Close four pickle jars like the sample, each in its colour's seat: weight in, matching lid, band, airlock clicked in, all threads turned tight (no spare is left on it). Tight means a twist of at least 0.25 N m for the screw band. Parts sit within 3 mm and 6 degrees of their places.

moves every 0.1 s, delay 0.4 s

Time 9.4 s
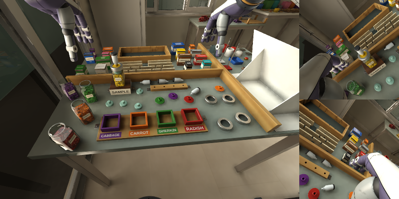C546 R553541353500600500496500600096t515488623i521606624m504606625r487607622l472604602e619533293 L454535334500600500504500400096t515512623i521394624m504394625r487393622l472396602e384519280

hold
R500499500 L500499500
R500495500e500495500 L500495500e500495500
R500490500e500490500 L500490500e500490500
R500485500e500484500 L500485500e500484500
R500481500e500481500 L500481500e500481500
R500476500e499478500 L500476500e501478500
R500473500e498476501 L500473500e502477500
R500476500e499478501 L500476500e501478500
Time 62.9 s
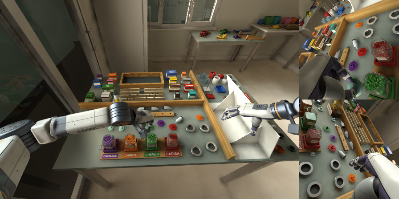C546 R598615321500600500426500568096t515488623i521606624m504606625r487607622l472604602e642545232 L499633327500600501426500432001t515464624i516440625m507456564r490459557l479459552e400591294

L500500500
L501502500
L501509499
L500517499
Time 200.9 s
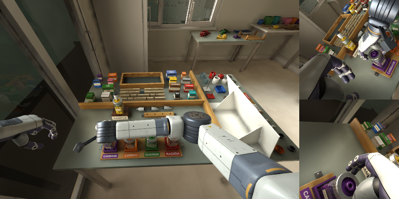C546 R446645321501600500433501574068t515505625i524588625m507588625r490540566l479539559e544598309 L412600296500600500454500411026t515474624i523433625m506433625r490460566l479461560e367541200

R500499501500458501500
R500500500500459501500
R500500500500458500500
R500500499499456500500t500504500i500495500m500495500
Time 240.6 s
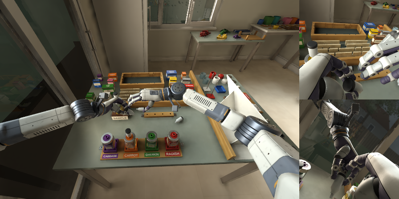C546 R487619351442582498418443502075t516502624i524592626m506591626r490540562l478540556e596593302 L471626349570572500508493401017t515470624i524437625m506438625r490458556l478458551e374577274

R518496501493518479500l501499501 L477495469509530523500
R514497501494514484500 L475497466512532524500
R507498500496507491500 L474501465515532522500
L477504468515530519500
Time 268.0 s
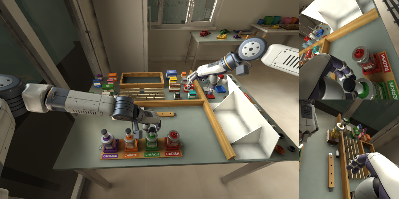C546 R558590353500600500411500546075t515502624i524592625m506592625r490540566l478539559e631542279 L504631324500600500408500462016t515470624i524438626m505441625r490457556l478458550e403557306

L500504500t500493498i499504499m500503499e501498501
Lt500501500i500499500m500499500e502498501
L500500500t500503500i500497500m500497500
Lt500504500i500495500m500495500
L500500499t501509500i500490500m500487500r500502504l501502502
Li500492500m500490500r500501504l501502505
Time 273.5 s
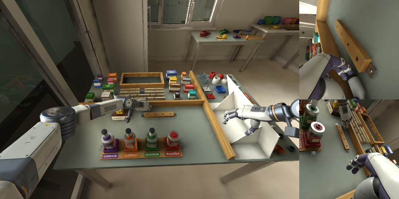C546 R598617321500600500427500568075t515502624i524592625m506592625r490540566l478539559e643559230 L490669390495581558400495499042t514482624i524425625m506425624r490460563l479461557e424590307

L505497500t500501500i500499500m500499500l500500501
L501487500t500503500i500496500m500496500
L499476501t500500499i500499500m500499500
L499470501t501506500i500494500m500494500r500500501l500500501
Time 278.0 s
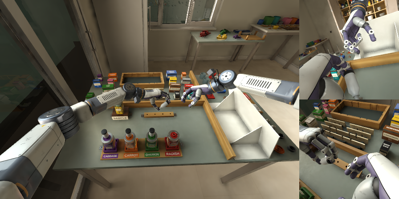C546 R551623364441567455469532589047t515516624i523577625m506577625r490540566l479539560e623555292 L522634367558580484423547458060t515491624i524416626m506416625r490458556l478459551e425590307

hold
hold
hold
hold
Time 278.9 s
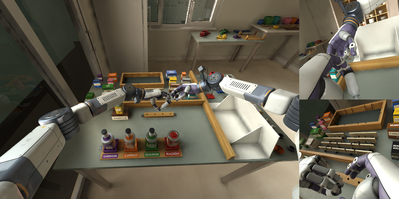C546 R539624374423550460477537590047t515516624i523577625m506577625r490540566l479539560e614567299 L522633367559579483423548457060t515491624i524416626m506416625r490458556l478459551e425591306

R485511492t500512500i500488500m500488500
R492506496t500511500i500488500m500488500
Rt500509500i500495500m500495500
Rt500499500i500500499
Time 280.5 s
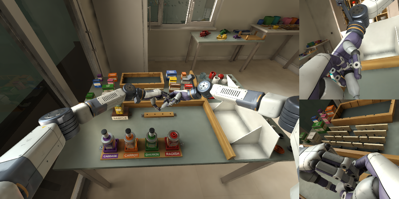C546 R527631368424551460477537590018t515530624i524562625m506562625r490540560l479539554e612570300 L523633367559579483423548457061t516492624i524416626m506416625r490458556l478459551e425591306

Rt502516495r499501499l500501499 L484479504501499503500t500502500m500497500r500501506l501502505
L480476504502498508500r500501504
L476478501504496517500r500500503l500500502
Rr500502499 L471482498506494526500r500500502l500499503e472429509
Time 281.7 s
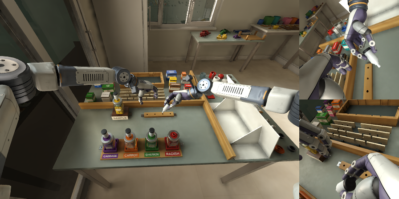C546 R528629360440566456469531590018t515530624i524562626m506562625r490543556l478541551e614563301 L499621366509600499414507449074t515498624i524409626m506409625r490460565l478460558e412547310

R503495455524476485500e513486484
R503497456524476488500e517500481
R504501462522479491500
R503505471518484494500
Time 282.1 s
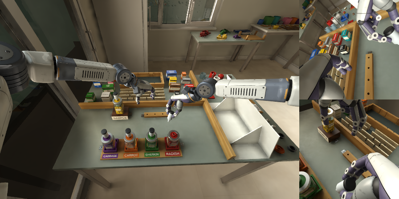C546 R530626343476591465446517582018t515530624i524562626m506562625r490543556l478541551e617548297 L495620366500600500416500446074t515498624i524409626m506409625r490460566l478461559e415538310

R502505482512489496500
R500503492
hold
Ri498491497
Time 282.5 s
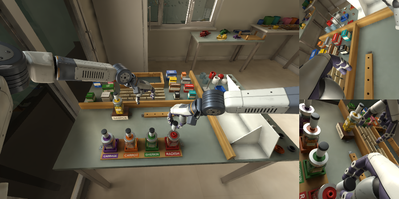C546 R532626328498600493425503566017t515530624i524562626m506562625r490543556l478541551e623545290 L496620366500600500415500447074t515498624i524409626m506409625r490460566l478461559e415538310

hold
hold
R501503501498500502500
R502506503496500503500
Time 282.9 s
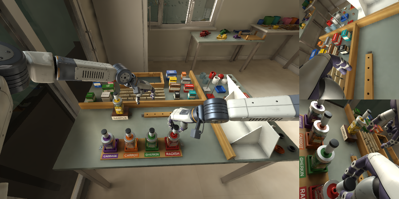C546 R533627325501600500421500561017t515530624i524562626m506562625r490543556l478541551e626547288 L496620366500600500415500447074t515498624i524409626m506409625r490460566l478461559e415538310

R502510503
R501511502
R499508499
R500503500
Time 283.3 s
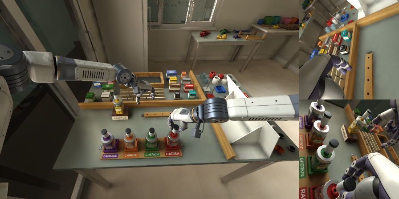C546 R533628325499600498421500561018t515530624i524562625m506562625r490543556l478541551e626547288 L496620366500600500415500447074t515498624i524409626m506409625r490460566l478461559e415538310

hold
hold
R500500500m501494498
R500501500t502520494i498489496m500492497
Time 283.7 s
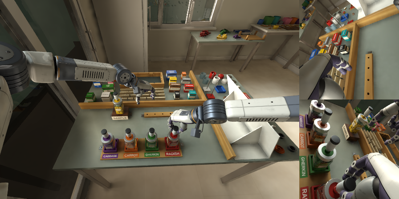C546 R533631325498600496421500561018t515530624i524562625m506562625r490543556l478541551e625549288 L496620366500600500415500447074t515498624i524409626m506409625r490460566l478461559e415538310

R500504500t504532487i497482493m500485494r500500501
R500508500t505538482i497479491m499482491
R500510500t505539481i497477491m499481491r499500500
R500512500r500500499
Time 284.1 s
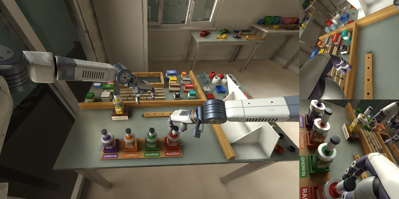C546 R533631325498600497421500561018t515530624i524562625m506562625r490543556l478541551e625549288 L496620366500600500415500447074t515498624i524409626m506409625r490460566l478461559e415538310

R500516500t506539481i494479491
R501518500t507538481i492482492m499480490
R501518500t508537483i493483493m499481491
R502515501e498503503
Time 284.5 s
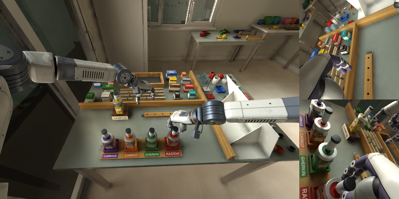C546 R533633326497600497421500561015t514531624i527560625m506561625r490543557l478541551e625550289 L496620366500600500415500447074t515498624i524409626m506409625r490460566l478461559e415538311

R502509501t509539481i496482492
R503502502
R502497502
R502494502m498480490
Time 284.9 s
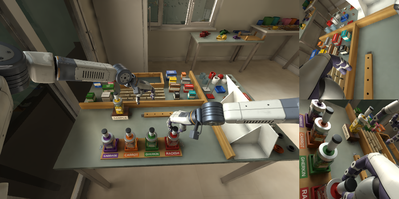C546 R533634326497600498421499561016t510530623i524559625m509562625r490543556l478541551e625552290 L496620366500600500415500447074t515498624i524409626m506409625r490460566l478461559e415538311

R501494500
hold
hold
hold
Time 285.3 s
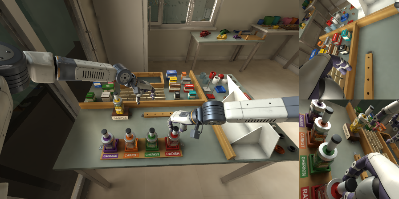C546 R533633325498600496421501561016t510530623i522560625m507562625r490543556l478541551e625550289 L496621366500600500415500447074t515498624i524409626m506409625r490460566l478461559e415538310

hold
Rt508539482i498480492
R500502500
R500504500t506530488i499484494m502484492
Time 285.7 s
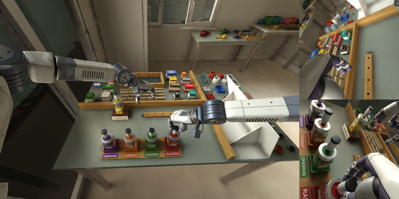C546 R533632325498600496421500561016t511530623i522560625m503561625r490543556l478541551e625549289 L496620366500600500415500447074t515498624i524409626m506409625r490460566l478461559e415538310

R500505500t502511497i500494498m501494498
R500503500t500499500i500501500m500501500
Rt500497500i499503500m499503500
Rt500496500i499505500m499505500
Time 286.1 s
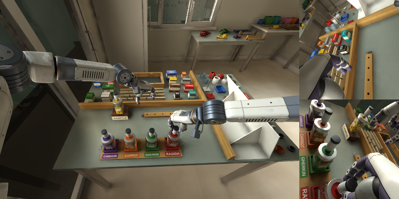C546 R533632325498600496421500561016t510530623i521561625m503561625r490543556l478541551e625549289 L496621366500600500415500447074t515498624i524409626m506409625r490460566l478461559e415538310

Rt503491500i501511500m500511500r500500503l500499501
Rt504491500m502508500r500499504l500498505
Rt504496501i502506500r500498507l500499504
R500500500i501501500m502501500
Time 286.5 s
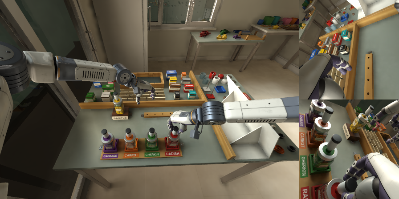C546 R533633325498600497421500561021t510527624i521563625m504564625r490543556l478541551e625550289 L496621366500600500415500447074t515498624i524409626m506409625r490460566l478461559e415538310

Rt501502500r500500503l501500502
R501492500r500500502 L493499495500499500500
R501477500t500501500r500500502l500500502 L480498486500498500500
R512469499500501500500t500488500i500512500m500512500l500500502 L466496477500496500500e465490481
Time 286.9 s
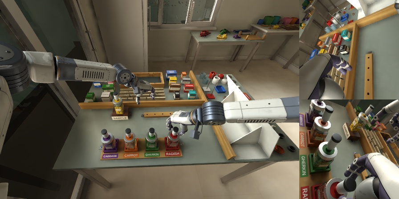C546 R533633325498600496421500561038t514520624i523573625m505572626r490541563l478540555e625550289 L496621366500600500415500447074t515498624i524409626m506409625r490460566l478461559e415538310

R530471497t500483500i501517500m500517500r500499501e525498461 L455495470500495500500e455493474
R547480495500502499500r500499501 L450494466500495500500e447502467
R558487494501502499500i500507500l500500501 L451494465500495500500e444509461
R561492495501502500500 L451494465499495500500e445513456
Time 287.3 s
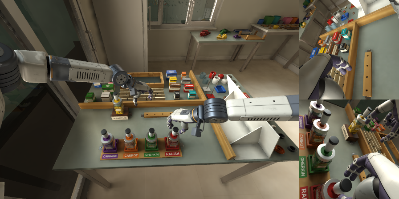C546 R533628325498600497421500561037t515521624i523573625m506573626r490541565l478540557e625548287 L490620362500600500416500445074t515498624i524409626m506409625r490460566l478461559e411536308

R560495496501502500500 L451494467499495500500
R560497497500502499500l501499501 L450495467499494500500e455512449
R559497496500502498500 L451495467500495500500e459517445
R559497496501502498500 L449495466500495501500
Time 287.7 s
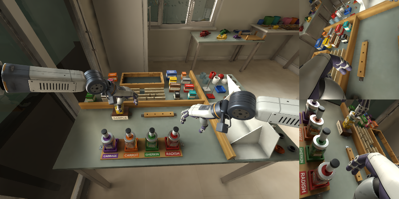C546 R553620324498600498422500563070t515505624i524589625m506589626r490540566l478540559e637548269 L471617349500600501421501439074t515498624i524409626m506409625r490460566l478461559e392536296

R558498496501502499500 L449495466499495501500
R552499497501502499500 L450495466499494500500
R541499498e498512479 L452495467499495500500
R527499499500501499500e499508487 L450495467499495500500
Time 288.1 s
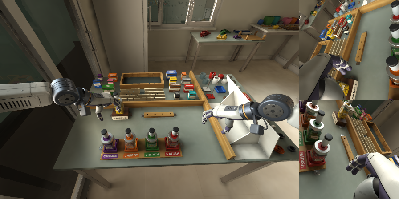C546 R577619322499600498425500566071t515504624i524590626m506589626r490540566l479539560e643556245 L451616336501600501426501433074t515498624i524409626m506409625r490460566l478461559e373542275

R512499500 L450495467499495501500
L450495467499494500500
L451495467500495500500
L456495471500496500500e512528447
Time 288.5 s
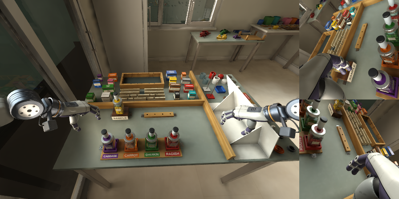C546 R596618321499600500426499567071t515504624i524590626m506589626r490540566l479539560e642561231 L431613322500600501431501428074t515498624i524409626m506409625r490460566l478461559e362550247

L465496477499496501500e511523459
L478497486
L490500494
R500500501
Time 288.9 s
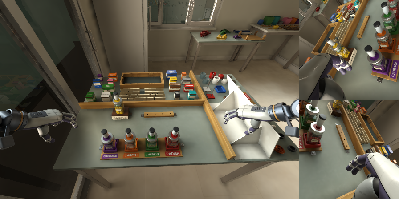C546 R598617321500600500426500568071t515504624i524590626m506589626r490540566l479539560e643561230 L412611308501600501436501423074t515498624i524409626m506409625r490460566l478461559e362561219

L500500501
hold
hold
hold
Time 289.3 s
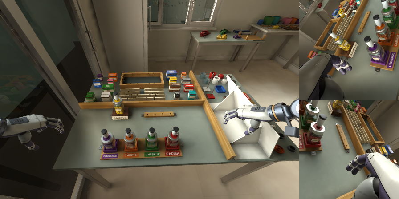C546 R598618321500600500426500568071t515504624i524590626m506589626r490540566l479539560e642561230 L404610303500600500439500421074t515498624i524409626m506409625r490460566l478461559e365568207

hold
hold
hold
hold
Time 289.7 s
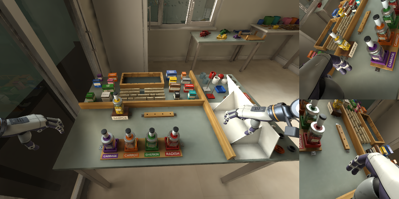C546 R598618321500600500426500568071t515504624i524590626m506589626r490540566l479539560e642561230 L404610303500600500439500421074t515498624i524409626m506409625r490460566l478461559e365568208

hold
hold
hold
hold
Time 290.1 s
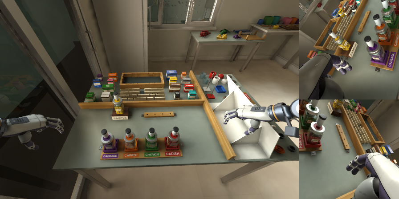C546 R598618321500600500426500568071t515504624i524590626m506589626r490540566l479539560e642561230 L404610303500600500439500421074t515498624i524409626m506409625r490460566l478461559e365568208

hold
hold
hold
hold
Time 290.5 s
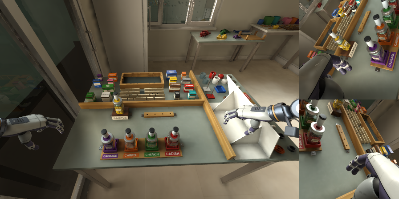C546 R598618321500600500426500568071t515504624i524590626m506589626r490540566l479539560e642561230 L404610303500600500439500421074t515498624i524409626m506409625r490460566l478461559e365568208

done
